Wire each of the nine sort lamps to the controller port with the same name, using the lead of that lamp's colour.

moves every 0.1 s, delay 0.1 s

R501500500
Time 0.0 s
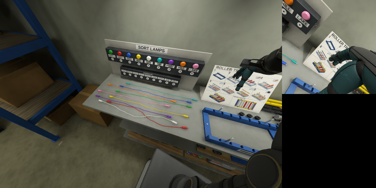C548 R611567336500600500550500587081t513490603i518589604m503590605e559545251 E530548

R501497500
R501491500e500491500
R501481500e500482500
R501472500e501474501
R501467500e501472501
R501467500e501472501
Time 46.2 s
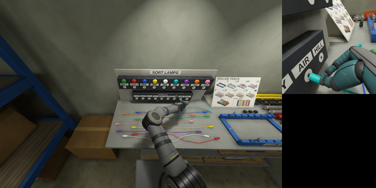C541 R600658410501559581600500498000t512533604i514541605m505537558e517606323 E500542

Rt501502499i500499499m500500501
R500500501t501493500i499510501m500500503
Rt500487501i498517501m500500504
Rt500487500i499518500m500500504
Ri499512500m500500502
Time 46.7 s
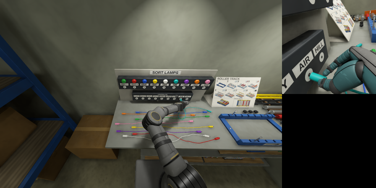C541 R600658410501559581600500498007t513525605i513552606m505537561e517606323 E500542

Rt500496500i500505500
Ri500501500
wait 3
R501499498
R501500497
R501501495
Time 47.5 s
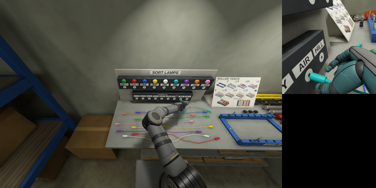C541 R600658410501559581600500498017t512519605i513560605m505537562e517606323 E500542

R500503495
R500504494
R501504495
R501503496
hold
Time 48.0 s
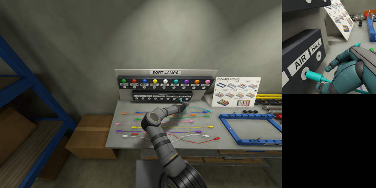C541 R600659408501559581600500498017t512519605i513560605m505537562e515608323 E500542

hold
hold
R500502500t500504500i500498500
R499504500t500506500i500496500
R499504501t500506500i500496500
Rt500505500i500496500
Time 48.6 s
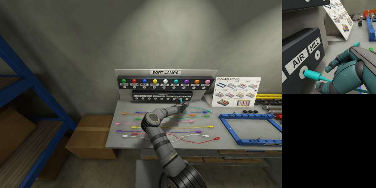C541 R600660407501559581600500498013t513522605i513558605m505537562e515609323 E500542

R500501500t500505500i500496500
Rt500505500i500496500
Rt500505500i500495500
Rt500504500i500495500
Ri500495500
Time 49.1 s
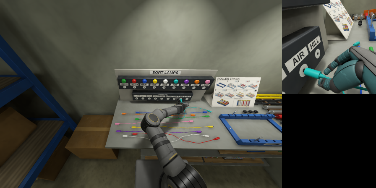C541 R600661407501559581600500498003t513529605i513552605m505537562e515609323 E500542

R501500500t500504499i500497499
Rt501510497i502491497m500500498
Rt500501500i500498500m500500501
Rt500505499i500495499m500499500
Rt501512496i502488496m500500498
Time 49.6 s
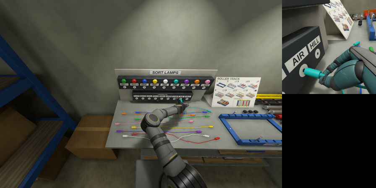C541 R600661407501559581600500498000t513533604i514548605m505537562e515609323 E500542

Rt502516494i503485494m500500497
Rt501512496i502489496m500500497
Rt501508497i501492497m500500497
Rt500506498i500494498
R500499501t500504499i500496499m500500497
R499499503t500504499
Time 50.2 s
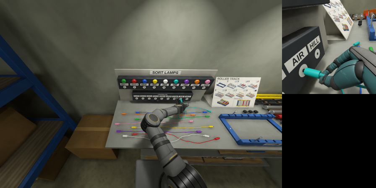C541 R600661407501559581600500498000t513533604i514547605m505537558e515609323 E500542

R499498505t500503499i500497499m500501500
R499497506m500500502
R499497507
R499498506m500500502
Rt501502499i500497499m500500502
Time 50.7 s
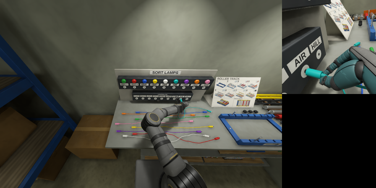C541 R600660408502559581600500498000t512533604i513548606m505537558e515608323 E500542

Rt501502500
hold
Rm500500501
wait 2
R498500507
R498500508
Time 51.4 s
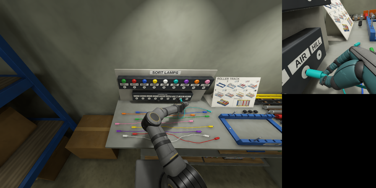C541 R600660409502559581600500498000t511533605i513548605m505537560e516607323 E500542

R497499509
R497499510
R496500511
hold
hold
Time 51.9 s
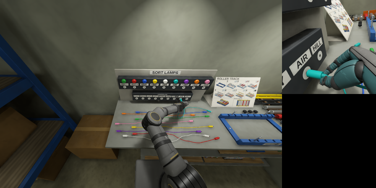C541 R600659410502559581600500497000t511533605i513548605m505537560e516606324 E500542

R497501510
R497501510
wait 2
R497501511
hold
R497502512
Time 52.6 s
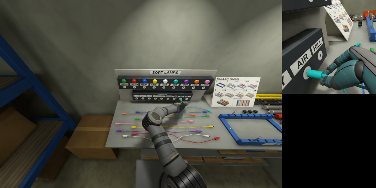C541 R599659410502559581600500497000t510533605i513548605m505537560e517606324 E500542

R497502511
R497501510
hold
R496501510
hold
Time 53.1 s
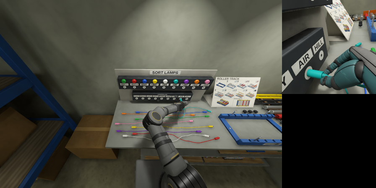C541 R600660411503559581600500497000t510533605i513549606m505537560e518606325 E500542

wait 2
R496500507
R497500504
R497500501
R498500500
R498500500i501496499
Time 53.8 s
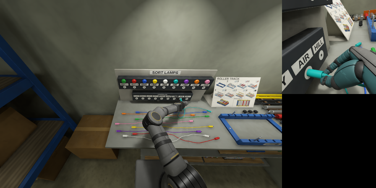C541 R599660410502559581600500497000t511534605i513550606m505537560e517606324 E500542

hold
hold
hold
R499495493t501501500i501497500
R499489484t500501500i500499500
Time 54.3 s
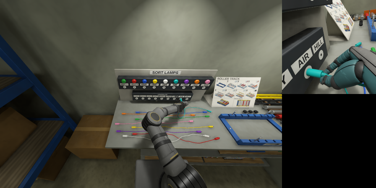C541 R599660409502559581600500498000t512534605i513550606m505537560e516607323 E500542

R499482473t500499500i500500499
R498478467500499500500t500498500i500500499
R494479467500496500500t500493500i499505500m500500501
R488483471500492500500t500488500i499510500
R479488478500485500500t500487500i499510500m500500501
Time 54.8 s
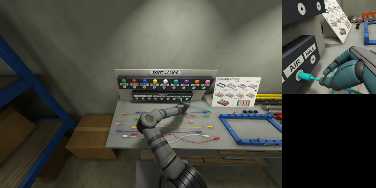C541 R597652398499559581600500502004t512528605i513554606m505537561e507606319 E500542

R470492485500480500500t501491500i500506500m500500501
R464496490501476500500t501495500
R462499492501475500500
R461503493501474500500
R461505494500473500500
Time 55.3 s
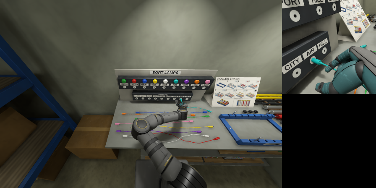C541 R583651393475558577595500532016t513519605i513560606m505537562e501612314 E500542

R461508494500473500500
R461508495500473500500
R461509494500474500500
R461509494500474501500e501501501
R461510495500473501500e505490505
